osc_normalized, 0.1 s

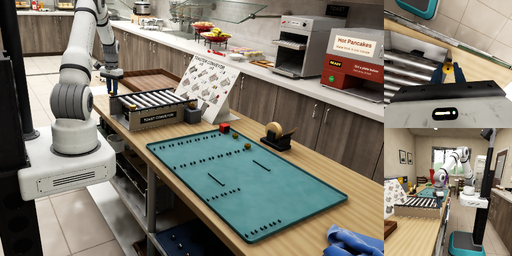R 353 489 128, 0 0 -100, -47 88 0, 26. Base. Camera -152 -1054 635, 50 77 -39, 85 -52 6

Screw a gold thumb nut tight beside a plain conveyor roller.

[0.000, 0.000, 0.000, 0.000, 0.000, -0.360, 1.00, 0.000, 0.000, 0.000]
